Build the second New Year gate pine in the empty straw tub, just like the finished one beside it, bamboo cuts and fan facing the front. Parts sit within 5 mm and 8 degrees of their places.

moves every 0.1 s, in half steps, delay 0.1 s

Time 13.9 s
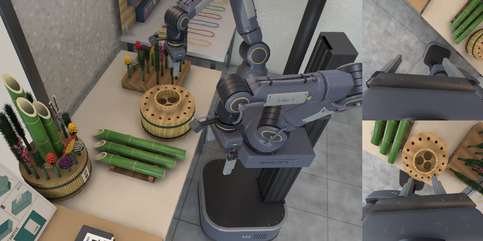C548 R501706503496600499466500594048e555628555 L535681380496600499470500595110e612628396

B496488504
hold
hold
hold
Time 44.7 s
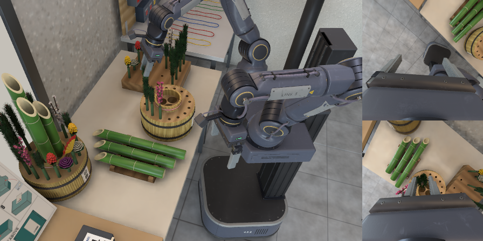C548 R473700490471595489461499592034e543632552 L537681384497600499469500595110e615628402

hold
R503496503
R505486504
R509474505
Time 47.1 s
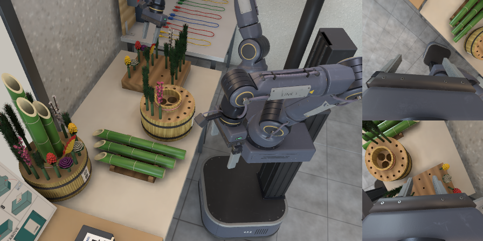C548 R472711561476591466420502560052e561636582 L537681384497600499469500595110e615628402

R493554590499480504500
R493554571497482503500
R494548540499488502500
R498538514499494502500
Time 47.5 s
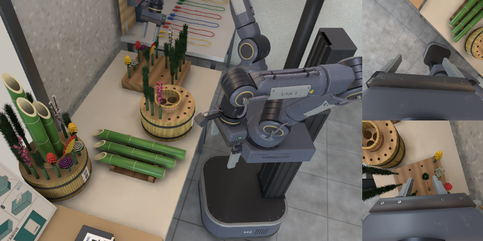C548 R470722580479590461412500548052e556645592 L537681384497600499469500595110e615628402

R499520502
R501506498
hold
hold
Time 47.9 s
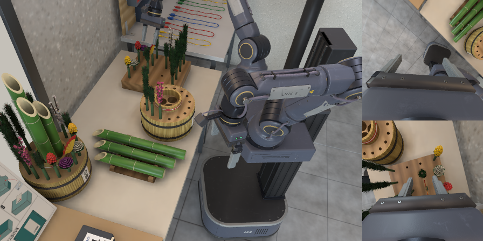C548 R469728582480589460411500546052e554649594 L537681384497600499469500595110e615628402

hold
hold
R500510494
R498524487503500500500
R493538481
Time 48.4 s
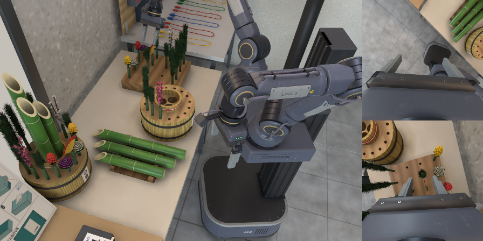C548 R469730581480590461411500546052e553649594 L537681384497600499469500595110e615628402

R493546478
R493542481
R495530485
R498514493
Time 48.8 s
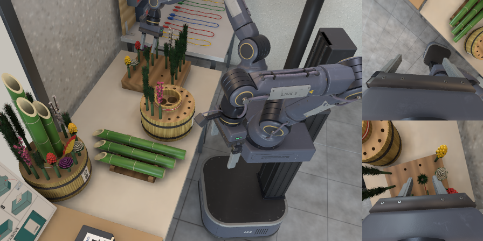C548 R467738577480590461411500546052e550652594 L537681384497600499469500595110e615628402

hold
hold
R503498500500500500475
hold
hold
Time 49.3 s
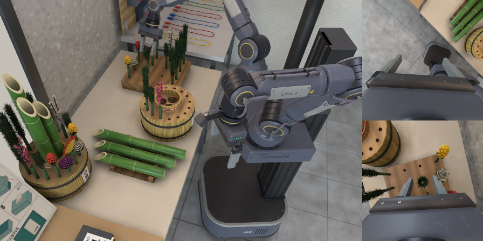C548 R467740576480590461411500546052e549653594 L537681384497600499469500595110e615628402

hold
hold
hold
hold
R500498500500500500496
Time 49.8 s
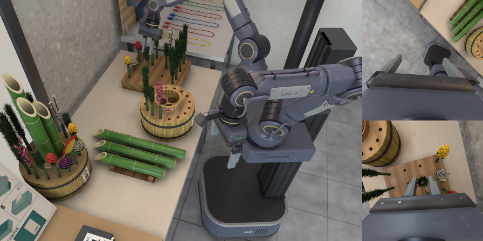C548 R467740576480590461411500546030e549653594 L537681384497600499469500595110e615628402

hold
hold
R503498500
R503496500
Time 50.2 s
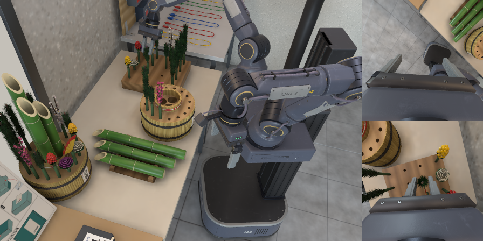C548 R466740576481590461411500546030e548653594 L537681384497600499469500595110e615628402

R503486500
R501472498
R501454498
R503438500
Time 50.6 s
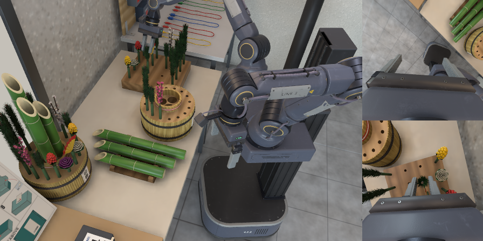C548 R467736576480590461411500546030e549652594 L537681384497600499469500595110e615628402

R503424500
R503418497
R510418480500508500500
R519424461499518502500
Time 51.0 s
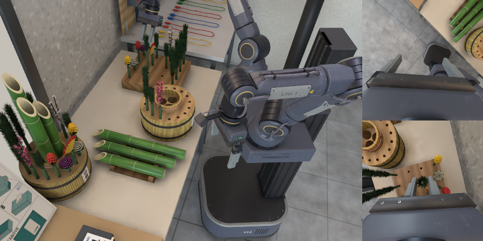C548 R467720575480590462411500546030e553646590 L537681384497600499469500595110e615628402

R531440437500524500500
R539456420500526500500
R543466415500524500500
R544470414500524500500
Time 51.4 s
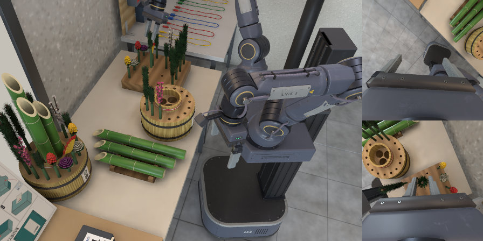C548 R473708561473590466421499561030e563635582 L538681384497600499469500595110e615628402

R544472414500524500500
R544472414499524502500
R544472414497526500500
R544472414498526499500
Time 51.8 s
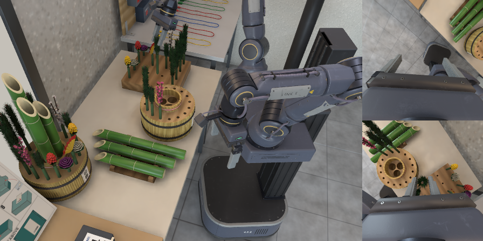C548 R482702542466590472434499575030e574626573 L537681384497600499469500595110e615628402

R543472415500524500500
R544470414500524500500
R543472415498526499500
R541474414498526499500
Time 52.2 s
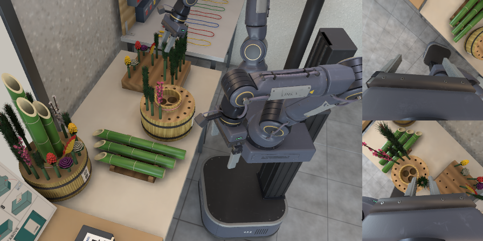C548 R492696523462590478449499586030e582623568 L538681384497600499469500595110e615628402

R537474410500526500500
R532476409500526500500
R524480406497528500500
R514484403497528500500e409510479
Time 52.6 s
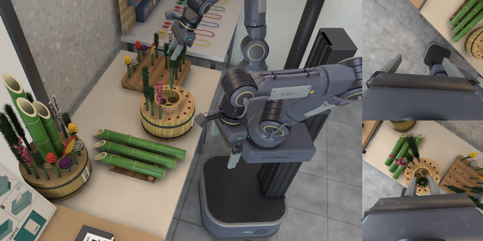C548 R499691503458590486467499594030e578623567 L538681384496600499469500595110e615628402

R498494405498528499500
R487510409498526499500
R487536427499524502500
R490554448499520502500
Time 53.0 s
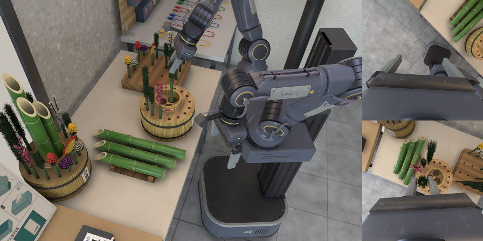C548 R498692483457590494486500599030e557626559 L537681384496600499469500595110e615628402

R496550475499512502500
R500538494500506500500
R503520503
hold
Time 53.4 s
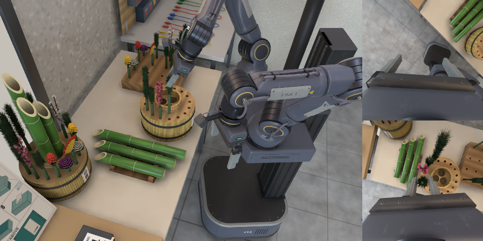C548 R496702478456590498494499600030e548628550 L537681384497600499469500595110e615628402

R503498503
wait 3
R502498504
hold
hold
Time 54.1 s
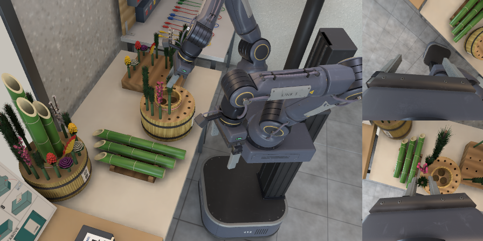C548 R496702478456590498494499600030e548629550 L537681384497600499469500595110e615628402

R503498503
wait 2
R503512500
R504528498
R504540498
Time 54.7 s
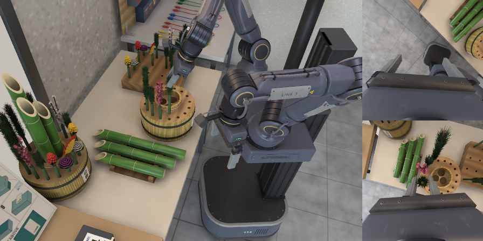C548 R497704478456590498494499600030e547629550 L537681384497600499469500595110e615628402

R504544501
R502548504
R500550506e478514494
R500544506
